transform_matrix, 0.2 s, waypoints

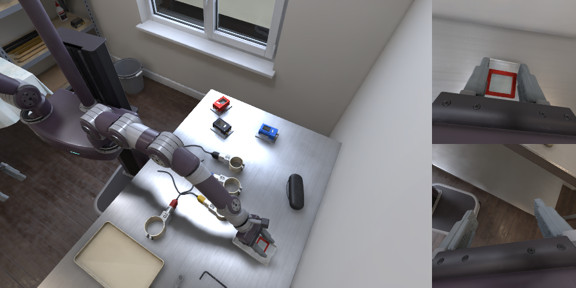R 353 -62 948, -3 68 -73, 87 38 32, 94. L 182 884 874, 16 73 -67, 98 -22 0, 47. Base. Camera 440 793 1798, -54 -21 -82, -37 93 0
right matrix: -0.498 0.866 -0.027 0.353 0.626 0.381 0.681 -0.062 0.600 0.322 -0.732 0.948; gripper: 0.094
left matrix: 0.143 0.976 0.165 0.182 0.650 -0.218 0.728 0.884 0.747 0.003 -0.665 0.874; gripper: 0.047
base: 0.000 0.000 0.000

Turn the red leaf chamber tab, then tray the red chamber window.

right matrix: -0.499 0.866 -0.027 0.354 0.625 0.381 0.681 -0.061 0.600 0.323 -0.732 0.947
left matrix: 0.149 0.974 0.168 0.186 0.643 -0.224 0.732 0.892 0.751 -0.001 -0.660 0.860; gripper: 0.037
